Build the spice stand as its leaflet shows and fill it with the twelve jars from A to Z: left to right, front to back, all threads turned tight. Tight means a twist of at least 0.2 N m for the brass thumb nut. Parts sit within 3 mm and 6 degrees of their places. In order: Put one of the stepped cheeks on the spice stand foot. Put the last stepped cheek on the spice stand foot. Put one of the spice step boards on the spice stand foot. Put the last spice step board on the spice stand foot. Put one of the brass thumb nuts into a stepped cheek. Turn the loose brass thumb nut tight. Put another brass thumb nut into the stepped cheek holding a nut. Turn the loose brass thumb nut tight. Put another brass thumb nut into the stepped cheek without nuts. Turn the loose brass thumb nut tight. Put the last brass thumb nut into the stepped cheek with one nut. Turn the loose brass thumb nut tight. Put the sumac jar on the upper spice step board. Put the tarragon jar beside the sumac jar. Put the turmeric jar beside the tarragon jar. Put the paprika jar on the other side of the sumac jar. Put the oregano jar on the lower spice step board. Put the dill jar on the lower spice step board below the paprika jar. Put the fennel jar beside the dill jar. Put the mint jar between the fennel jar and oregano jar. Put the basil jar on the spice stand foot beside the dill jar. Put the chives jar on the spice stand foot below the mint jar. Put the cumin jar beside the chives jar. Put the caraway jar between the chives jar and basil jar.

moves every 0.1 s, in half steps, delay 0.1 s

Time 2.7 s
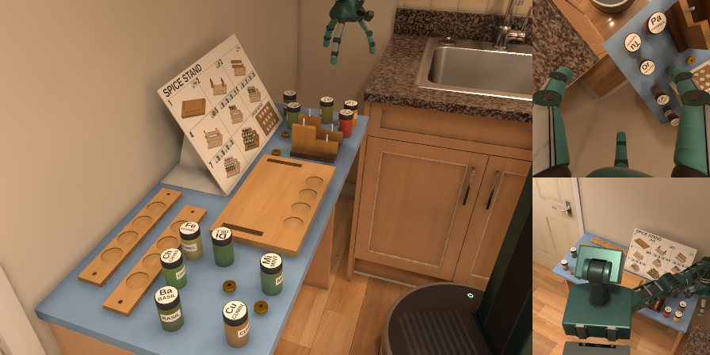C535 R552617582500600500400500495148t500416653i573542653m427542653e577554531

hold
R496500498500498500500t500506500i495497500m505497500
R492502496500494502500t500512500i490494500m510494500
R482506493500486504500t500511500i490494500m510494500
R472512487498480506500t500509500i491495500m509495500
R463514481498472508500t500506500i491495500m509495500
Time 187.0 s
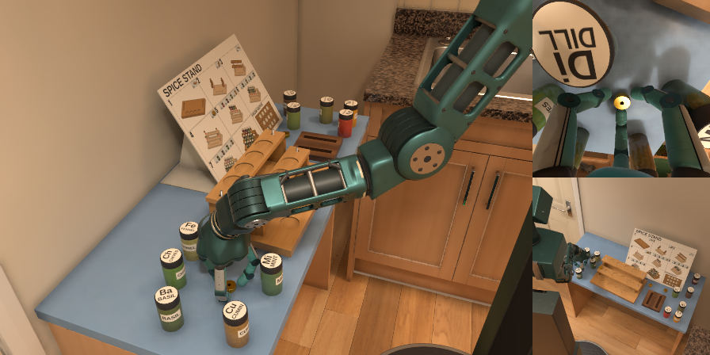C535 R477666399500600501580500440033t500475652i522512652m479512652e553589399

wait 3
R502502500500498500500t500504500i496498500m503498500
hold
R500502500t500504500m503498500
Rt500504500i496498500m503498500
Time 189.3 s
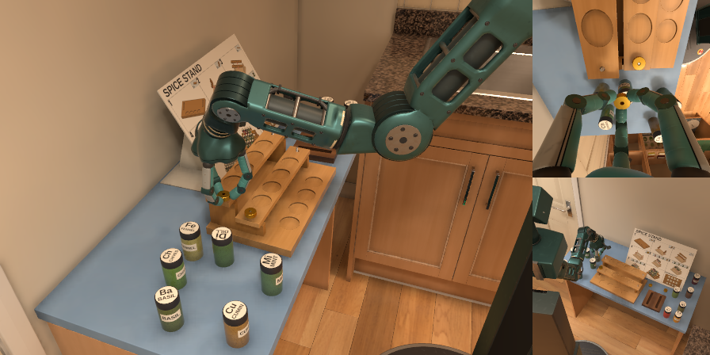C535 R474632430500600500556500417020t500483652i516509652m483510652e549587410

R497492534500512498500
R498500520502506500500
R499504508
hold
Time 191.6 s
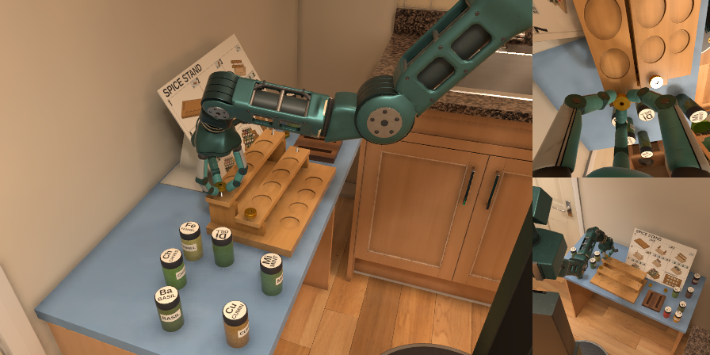C535 R471638442500600500536500407019t500483652i516509651m484509651e542582414

R502510498500540498500i490496496m510496496
R502510498500540498500i490496496m510496496
R498502500502540500500i489496495m511495495
R500498500502540500500i489496495m511495495
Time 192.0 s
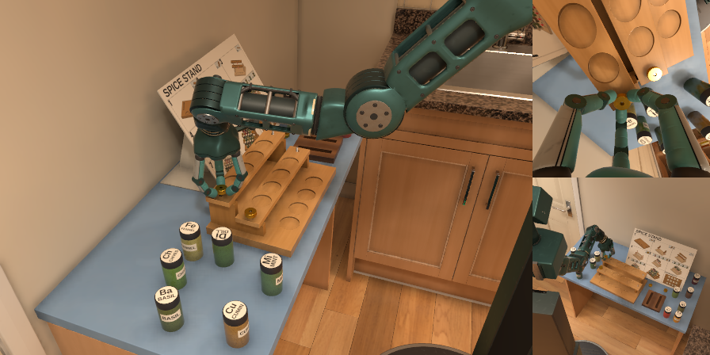C535 R471640441500600500508500400020t500483651i516509652m483510652e537578414

R500498500500540500500i489496495m511495495
R500498502500536500500i489496495m511495495
R500498502500524500500i489496495m511495495
Ri489496496m511495495
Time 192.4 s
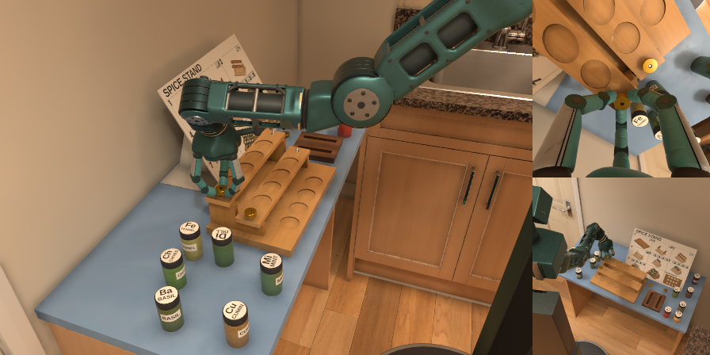C535 R471640441500600500482500402020t500483651i516509652m483510652e533574415

Ri489496496m511495495
Ri489496495m511495495
Ri489496495m511495495
Ri489496495m512495495
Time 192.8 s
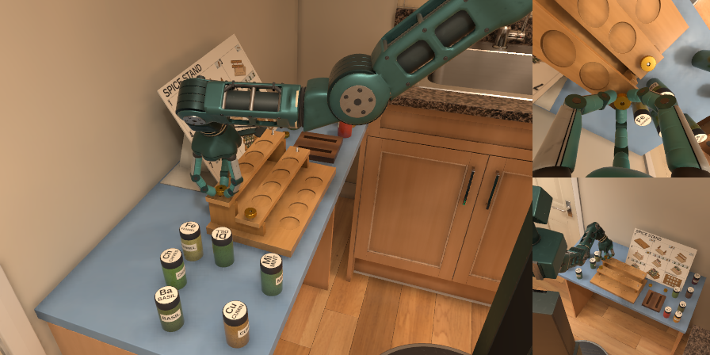C535 R471640441500600500480500402021t500482652i517510652m483510652e533574415

Ri489496495m512495494
Ri489496495m512495495
Rt500504498i491497496m509497496
R500500500t500501499i497499499m503499499
Rt500499500i501500500m499500500
R500500500500498500500t500499500i501501500m499501500
R500498500t500498500i502501500m498501500
R500492498500492500500t500498500i502501500m498501500
R498484496500486500500t500498500
R500480496500474500500
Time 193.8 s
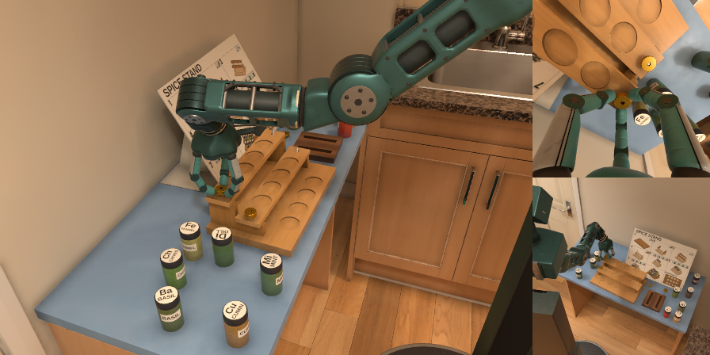C535 R471638441500600500484500401026t500480652i519511652m481511652e534575414

R500482498500468500500t500498500
R502490498500476500500t500498501
Rt500498501i501501500
R500500500
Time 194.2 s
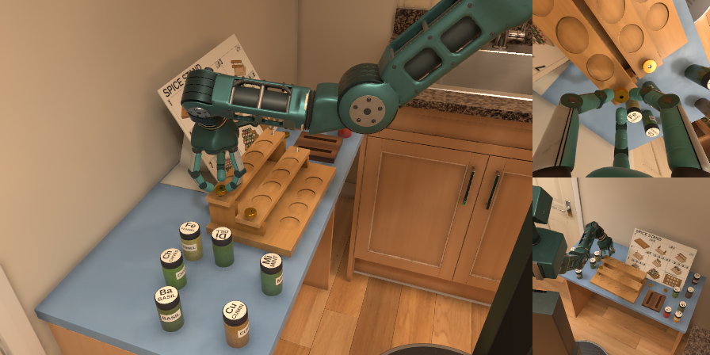C535 R471635441500600501501501400028t500478652i519511652m480512652e537578414

Rt500499500
Rt500503501i497499501m503499501
hold
hold
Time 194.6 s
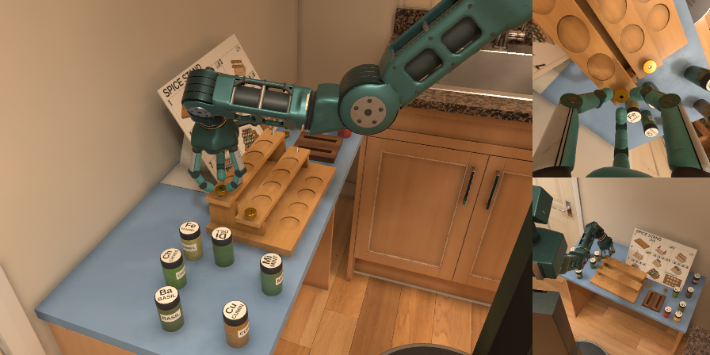C535 R471635441500600500501500400027t500478653i519511653m481511653e537578414

Rt500504500i497499500m503499500
Rt500504500i497499500
Rt500505499m503499500
Rt500505499i497498500m503498500
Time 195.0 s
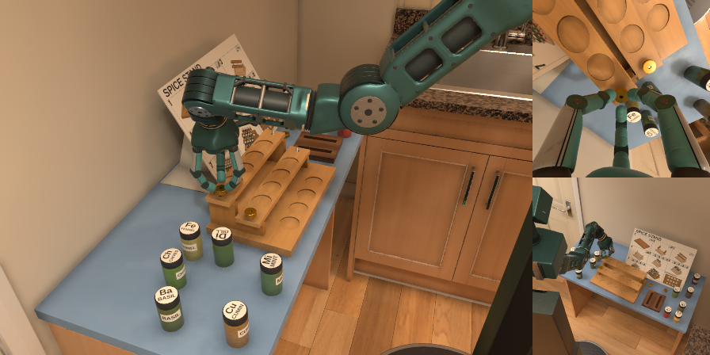C535 R471635441500600500501500400021t500482653i517510653m483510653e537578414

Rt500504499i497498500
Ri497498500m503498500
Ri496498499m504498499
hold
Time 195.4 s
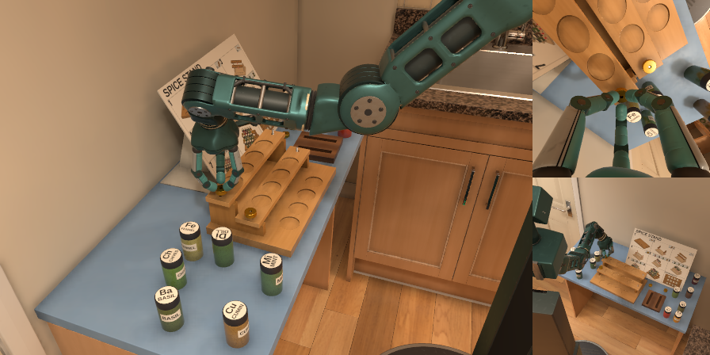C535 R471635441500600500501500400013t500487652i513508653m486508653e537578414

hold
R500500500500486500500
R500500500500468500500
R500502500498434498500
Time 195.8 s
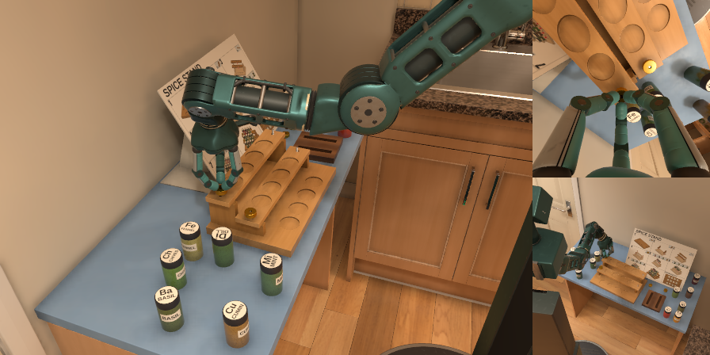C535 R471635441500600500508500400008t500488652i511506653m489506653e538579414

R500500500498404500500
R502500500500386500500
R502500500500390502500
R500508502500428502500
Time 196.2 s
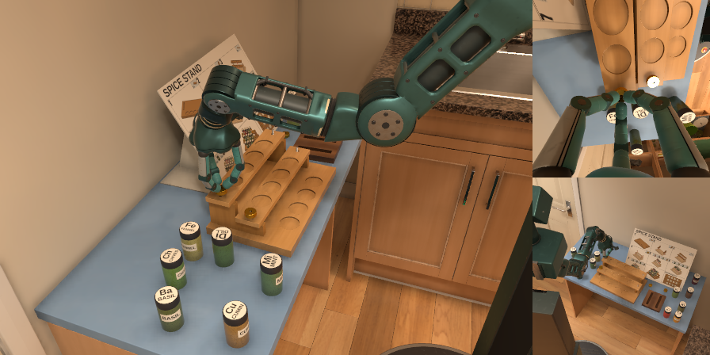C535 R471635441501600500568499427008t500488652i511506653m489506653e548586415

R500518502500478502500
R500518500500542500500
R500516500500590498500
R500516500500614498500
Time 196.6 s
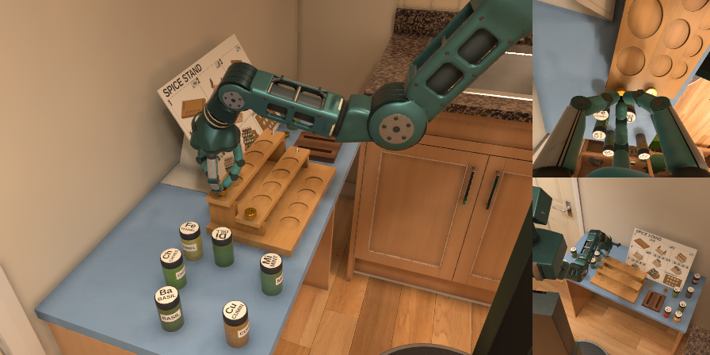C535 R471636441499600500575501434007t500488652i510506652m490506652e548586416

R500516500500620498500
R500516500500622498500i500500501
R500514500502614498500
R500504502502574498500i499500501
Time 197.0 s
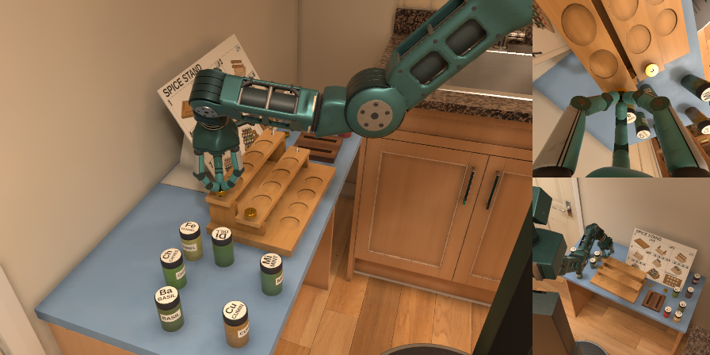C535 R471636441499600499494499400007t500488652i510505651m490506651e534574415

R500496500502524498500
R500496500502462498500i502501501
R502496500500414498500i503502501
R504498500500388500500i502501501
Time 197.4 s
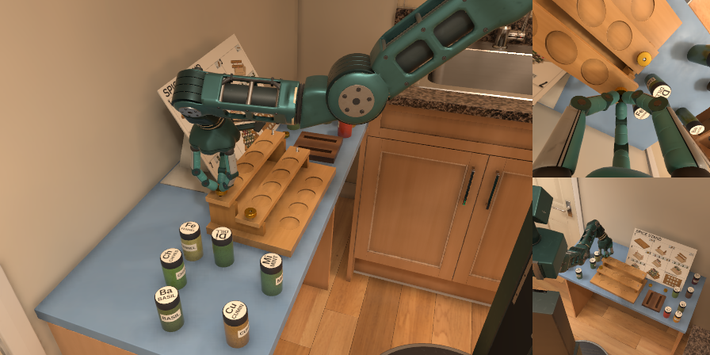C535 R471636441500600500492500400007t500488652i509505652m490506652e536577414

R504498502500382500500
R504500502500382500500
R500502502500390502500i499500499
R498510502500430502500
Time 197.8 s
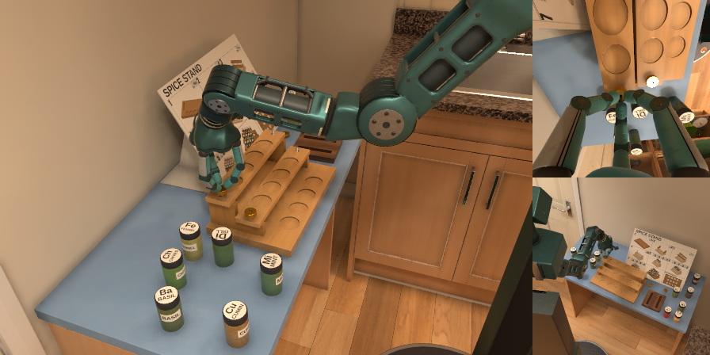C535 R471635441501600500568499427008t500488652i511507653m490506652e548586416

R498518502500480502500
R502516500500540500500
R502516500500588498500
R500516500500614498500
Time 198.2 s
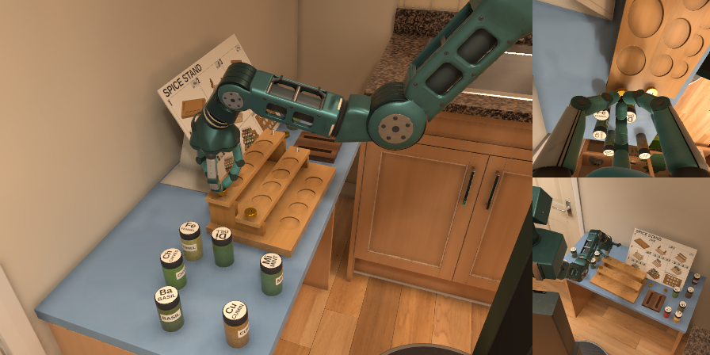C535 R471636441499600500570500428006t500488652i509505651m491505651e546585415

R500514500500622498500i503501502m498501501
R500514500502622498500
R500512502502614496500m497501502
R500504502502574496500t500501501i503501502m497501502
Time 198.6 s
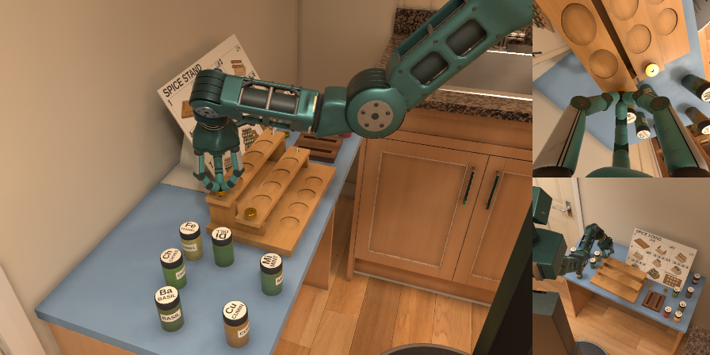C535 R471636441499600500494499400006t500488652i509505651m491505651e533574414

R502496500502524498500
R502496500500462498500
R502496500500414498500t500500499i501501501
R504498500500388500500t500498499i501501501
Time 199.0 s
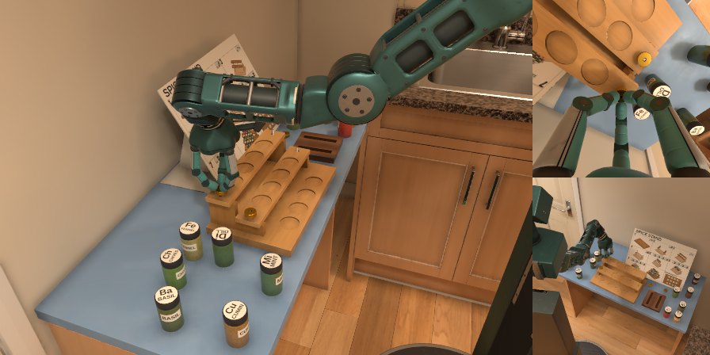C535 R471636441501600499492499400009t500488654i511506653m489507653e536577414

R504498500500382502500
R502500502500384502500t500499499
R500502504502390502500t500501500
R500510504502430502500t500502500
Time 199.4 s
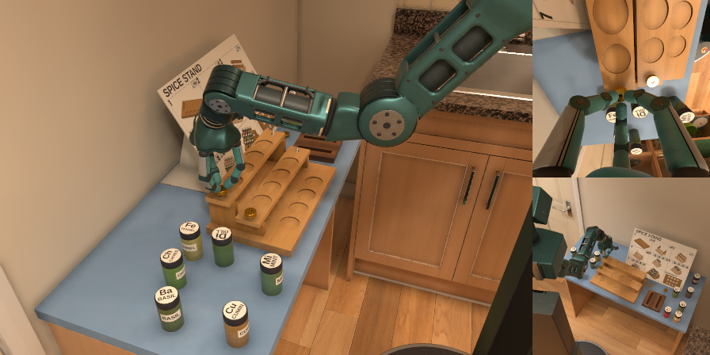C535 R471635440500600500568499427011t500486652i512507653m488507653e548586415

R500518502500480500500
R502518500498542498500
R500516498498588498500
R498516498500614498500
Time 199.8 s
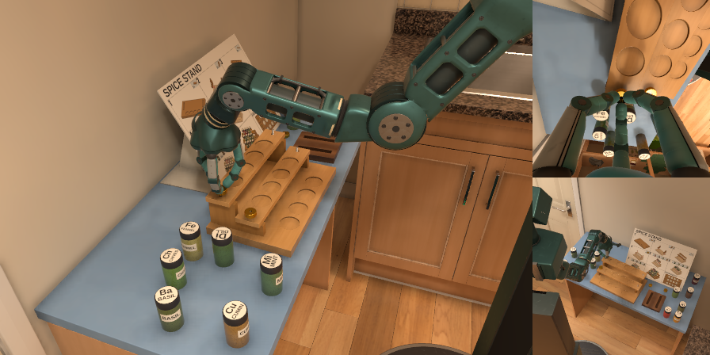C535 R471636441500600500569500428009t500488652i510506652m487507653e546585415

R498516498502620498500i503502502
R498516498502622498500
R498514498502614498500m499500500
R500504500502576498500
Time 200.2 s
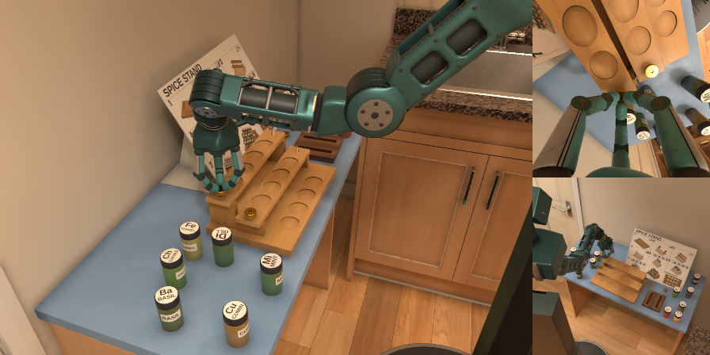C535 R471636441500600499494499400009t500488652i511506651m487507653e533574415

R500496500502524498500
R498496500500462500500
R500498498500414500500
R506498499500388500500
